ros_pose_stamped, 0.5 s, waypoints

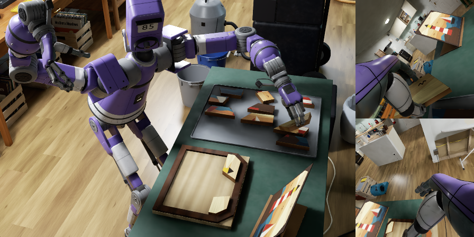R 326 -422 503, 62 53 -57, 40 -85 -35, 96, tips 15 -12 123, 21 106 124, 4 106 125, -13 107 122. L 684 241 134, 45 3 -89, -77 53 -37, 49, tips 15 -14 124, 24 -78 125, 6 -78 125, -11 -42 56. Base. Camera 1373 -984 1151, -60 54 -59, 69 72 -4
right_pose: {position: {x: 0.3261, y: -0.4225, z: 0.5030}, orientation: {x: -0.879, y: -0.117, z: -0.388, w: 0.250}}
right_gripper: {position: 0.0960}
right_thumb: {thumb_x: 0.0149, thumb_y: -0.0120, thumb_z: 0.1231}
right_index: {index_x: 0.0211, index_y: 0.1056, index_z: 0.1242}
right_middle: {middle_x: 0.0039, middle_y: 0.1063, middle_z: 0.1253}
right_ring: {ring_x: -0.0126, ring_y: 0.1067, ring_z: 0.1216}
left_pose: {position: {x: 0.6839, y: 0.2412, z: 0.1337}, orientation: {x: -0.475, y: 0.849, z: -0.100, w: 0.207}}
left_gripper: {position: 0.0489}
left_thumb: {thumb_x: 0.0154, thumb_y: -0.0138, thumb_z: 0.1244}
left_index: {index_x: 0.0236, index_y: -0.0777, index_z: 0.1252}
left_middle: {middle_x: 0.0064, middle_y: -0.0778, middle_z: 0.1248}
left_ring: {ring_x: -0.0107, ring_y: -0.0423, ring_z: 0.0560}
base: {forward: 0.0000, left: 0.0000, turn_left: 0.000}

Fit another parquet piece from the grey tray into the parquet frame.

right_pose: {position: {x: 0.3262, y: -0.4227, z: 0.5029}, orientation: {x: -0.879, y: -0.117, z: -0.388, w: 0.251}}
left_pose: {position: {x: 0.7071, y: 0.0435, z: 0.1405}, orientation: {x: -0.657, y: 0.716, z: -0.193, w: 0.134}}
left_gripper: {position: 0.0340}
left_thumb: {thumb_x: 0.0162, thumb_y: -0.0368, thumb_z: 0.1204}
left_index: {index_x: 0.0225, index_y: -0.0654, index_z: 0.1234}
left_middle: {middle_x: 0.0061, middle_y: -0.0666, middle_z: 0.1222}
left_ring: {ring_x: -0.0107, ring_y: -0.0424, ring_z: 0.0559}
